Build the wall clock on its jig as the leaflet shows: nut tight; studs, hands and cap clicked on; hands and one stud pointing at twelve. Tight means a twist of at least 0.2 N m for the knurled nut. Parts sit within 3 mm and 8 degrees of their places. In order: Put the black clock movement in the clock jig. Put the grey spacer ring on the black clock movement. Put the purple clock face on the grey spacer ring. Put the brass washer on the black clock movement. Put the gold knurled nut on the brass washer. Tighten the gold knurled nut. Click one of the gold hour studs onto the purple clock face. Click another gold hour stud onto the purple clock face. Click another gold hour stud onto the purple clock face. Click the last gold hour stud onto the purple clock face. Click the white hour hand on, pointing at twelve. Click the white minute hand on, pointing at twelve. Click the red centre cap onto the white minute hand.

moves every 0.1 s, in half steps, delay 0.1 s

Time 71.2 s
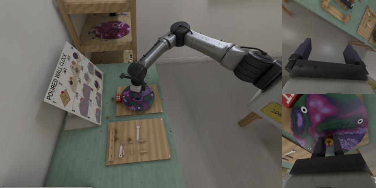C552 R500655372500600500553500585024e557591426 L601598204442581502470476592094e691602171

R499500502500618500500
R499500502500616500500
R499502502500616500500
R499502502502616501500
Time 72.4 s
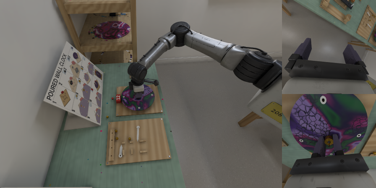C552 R500655372501600499493499400024e558591426 L601598204442581502470476592094e691602171

R499502502502616501500
R498502503500616500500
R498502503500618500500
R498502503502618501500
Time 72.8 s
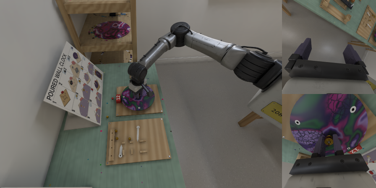C552 R500655371500600499419500441024e558590427 L601598204442581502470476592094e691602171

R498502503503616499500e501504498
R498502503500616500500
R499502502500610500512
R499502502502570501500
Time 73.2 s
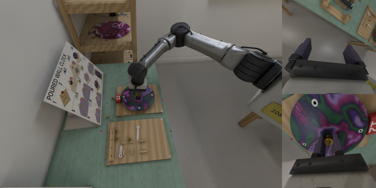C552 R500655371500600499403500525024e558591427 L601598204442581502470476592094e691602171

hold
R499502502500504500500
hold
hold
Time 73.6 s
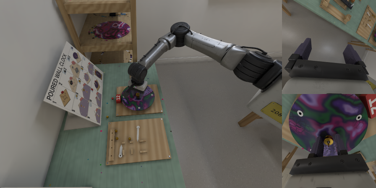C552 R499655372500600500410500544036e558591427 L601598204442581502470476592094e691602171

R500498500500492500500
R500498500500450500500
R500500500500406500500
R500500500500388500500
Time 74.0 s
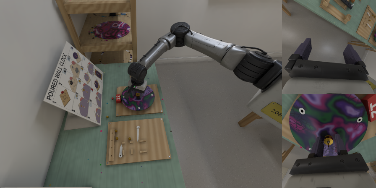C552 R499655372500600500402500519036e558590426 L601598204442581502470476592094e691602171

R500500500500384500500
R500500500500384500500e503504499
R500500500500384500500
R500500500500384500500
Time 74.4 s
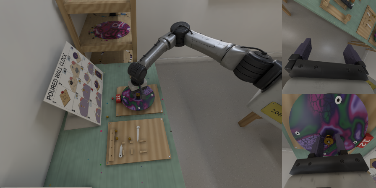C552 R499655372500600500422500437036e558591427 L601598204442581502470476592094e691602171

R500502500500384500500
R500500500500384500500
R500500500500384500500
R500500500500382500500
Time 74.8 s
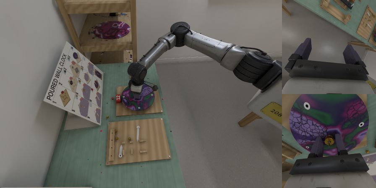C552 R499655372500600500500500400036e557590426 L601598204442581502470476592094e691602171

R500500500500382500500e500506500 Le502500501
R500500500500384500500
R500500500500384500500
R500502500500384500500
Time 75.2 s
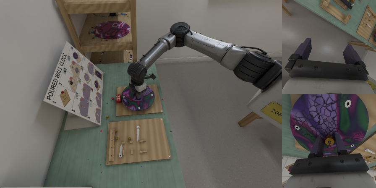C552 R499655372500600500577500437036e557591426 L601598204442581502470476592094e691602171

R500500500500384500500
R500498500500384500500
R500500500500384500500
R500500500500384500500
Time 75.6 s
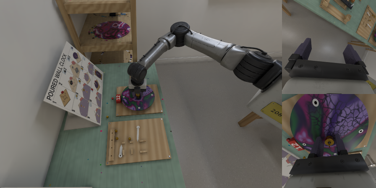C552 R499655372500600500598500520036e557590426 L601598204442581502470476592094e691602171

R500500500499384502500e502506501 Le502500501
R500500500500384500500
R500500500500384500500
R500502500500382500500
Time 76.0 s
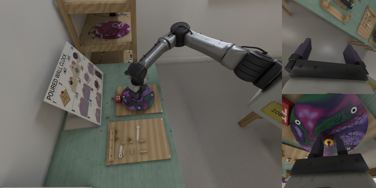C552 R499655372500600500547500588036e557590426 L601598204442581502470476592094e691602171

R500498500500382500500
R500500500500384500500
R500500500500392500464e503504499
R500500500500434500500
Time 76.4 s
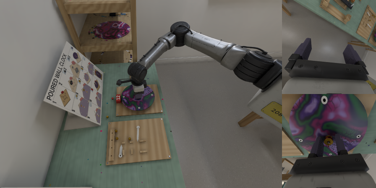C552 R499655372500600500462500592036e557590426 L601598204442581502470476592094e691602171

R500500500500476500500
hold
hold
hold
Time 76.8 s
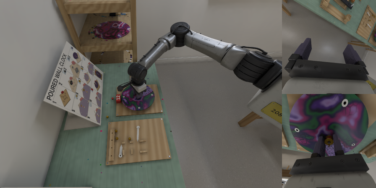C552 R500655372500600500444500583025e557591426 L601598204442581502470476592094e691602171

hold
hold
R499500502500550500500
R499500502500600500500
R499500502500616500500
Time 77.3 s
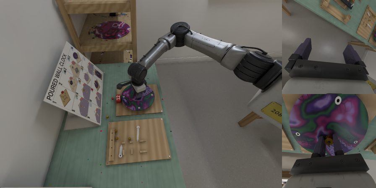C552 R500655372500600500477500597024e557590426 L601598204442581502470476592094e691602171

R499500502500616500500
R499500502502616501500
R499500502502618501500e503504499
R499500502500618500500
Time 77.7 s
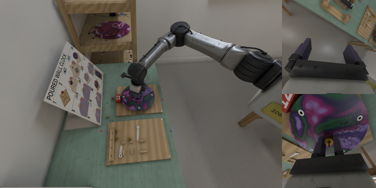C552 R500655372500600500561499579024e557590426 L601598204442581502470476592094e691602171

R499500502499616502500
R499500502502616501500
R499500502502618501500
R499500502500616500500
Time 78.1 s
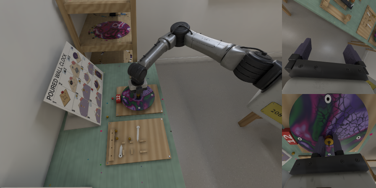C552 R500655372500600500600500502024e557590426 L601598204442581502470476592094e691602171

R499500502500616500500
R499500502502618501500e502506501 Le502500501
R499500502502616501500
R499500502500616500500
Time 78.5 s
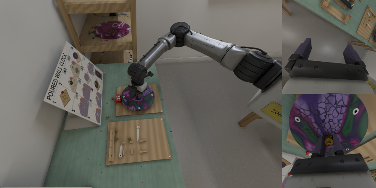C552 R500655372500600500565500424024e557591426 L601598204442581502470476592094e691602171

R499500502500616500500
R499500502502618501500
R499500502502618501500
R499500502500616500500
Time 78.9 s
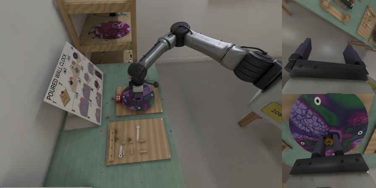C552 R500655372500600499482499402024e558590426 L601598204442581502470476592094e691602171

R499500502500616500500e503506499
R499500502501616498500
R499500502501616498500
R499500502500616500500
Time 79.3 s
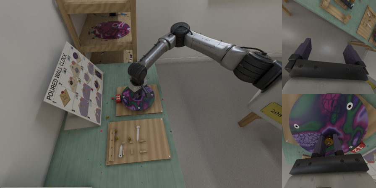C552 R500655372500600499413500451024e558591426 L601598204442581502470476592094e691602171

R499500502502616501500
R499500502501618498500
R499500502501610498511
R499500502500568500500
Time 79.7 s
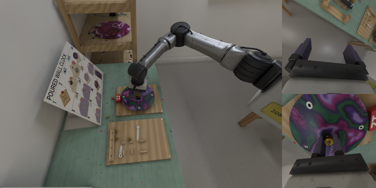C552 R500655372500600500406500535024e557590426 L601598204442581502470476592094e691602171

hold
hold
R500500500500492500500
R501500498500452500500e500506500 Le502500501
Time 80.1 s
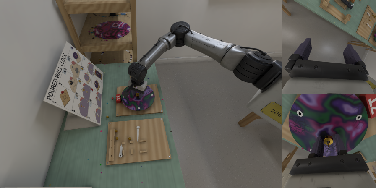C552 R499655372500600499409500542035e558590427 L601598204442581502470476592094e691602171

R500500500500406500500
R498500499500386500500
R500502500502384501500
R500500500500384500500
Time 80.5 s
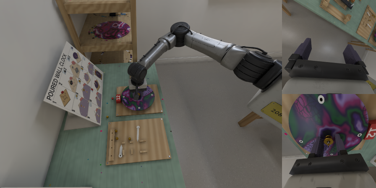C552 R499655372500600500406500466035e558590426 L601598204442581502470476592094e691602171

R500500500500384500500
R500500500500384500500e503504499
R500500500500384500500
R500500500500382500500
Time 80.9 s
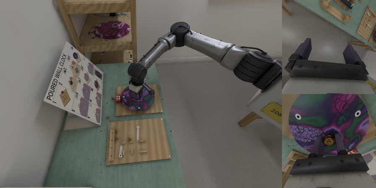C552 R499655372500600500467500406035e558591426 L601598204442581502470476592094e691603171

R500500500500382500500
R500500500500384500500
R500500500500384500500
R500500500500384500500
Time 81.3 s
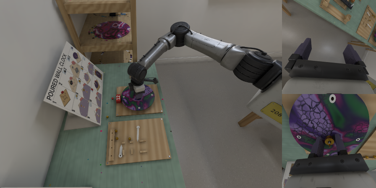C552 R499655372500600500552500415035e557590426 L601598204442581502470476592094e691603171

R500500500500384500500e502506501 Le502500501
R500500500500384500500
R500498500500384500500
R502502501502384501500
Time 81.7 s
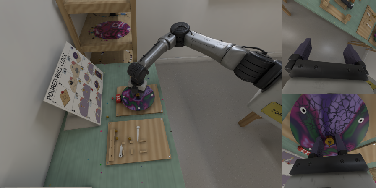C552 R499655372501600500599499486035e557591426 L601598204442581502470476592094e691602171

R500500500499384502500
R500500500500382500500
R500500500500382500500
R500500500500384500500
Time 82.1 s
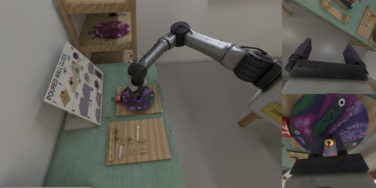C552 R499655372500600500573500568035e557590426 L601598204442581502470476592094e691602171

R500500500500384500500e503504499
R500500500500384500500
R500500500500384500500
R500500500500384500500
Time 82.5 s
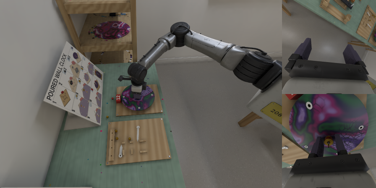C552 R499655372500600500493500600035e557590426 L601598204442581502470476592094e691603171

R500500500500392500464
R500500500500432500500
hold
hold
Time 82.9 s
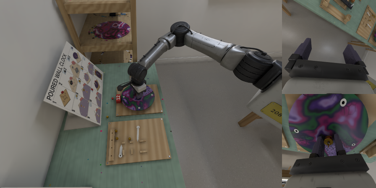C552 R500655372500600500444500583024e557590426 L601598204442581502470476592094e691603171

hold
hold
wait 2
R499500502500550500500
R499500502500598500500
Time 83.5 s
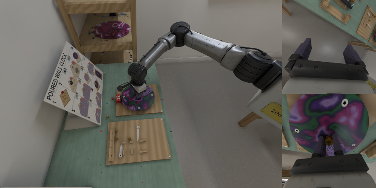C552 R500655372500600500449500586023e557590426 L601598204442581502470476592094e691603171

R499500502500614500500
R499500502500616500500
R499500502502618501500
R499500502502616501500
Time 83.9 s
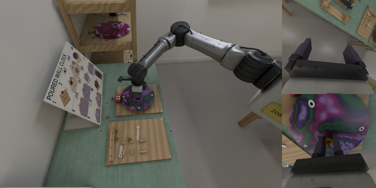C552 R500655372500600500532500595023e557590426 L601598204442581502470476592094e691603171

R499500502500616500500
R499500502500616500500
R499500502500616500500e503504499
R499500502502618501500
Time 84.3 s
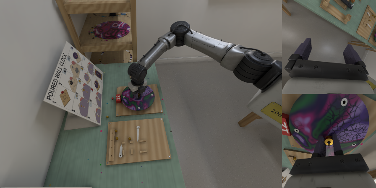C552 R500655372500600500594500535023e557590426 L601598204442581502470476592094e690603171

R499500502502618501500
R499500502500616500500
R499500502500616500500
R499500502500616500500
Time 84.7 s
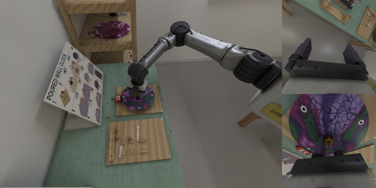C552 R500655372500600500586500450023e557590426 L601598204442581502470476592094e690603171

R499500502500616500500
R499500502500616500500e500506500 Le502500501
R499500502500616500500
R499500502500618500500
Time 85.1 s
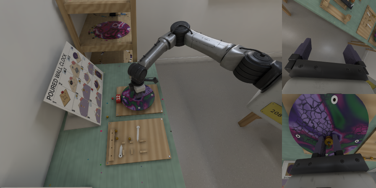C552 R500655372500600500516500401023e557590426 L601598204442581502470476592094e690603171

R499500502500616500500
R499500502500616500500
R499500502500616500500
R499500502500616500500
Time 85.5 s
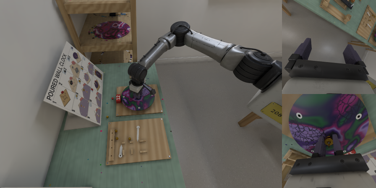C552 R500655372500600499434500425023e557590426 L601598204442581502470476592094e690603171

R499500502500616500500
R499500502500618500500e501504498
R499500502500618500500
R499500502500608500513
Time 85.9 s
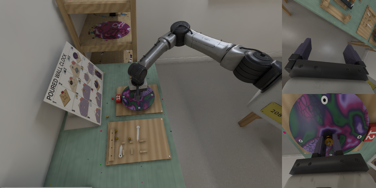C552 R500655372500600500400500505023e557590426 L601598204442581502470476592094e690603171

R499500502500566500500
R499500502500524500500
hold
hold
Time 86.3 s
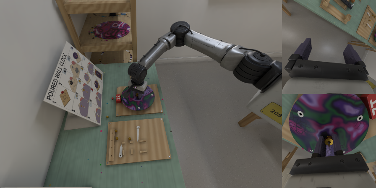C552 R500655372500600499410500544029e557590426 L601598204442581502470476592094e690603171

hold
R500500500500490500500
R500500500500450500500
R500500500500408500500
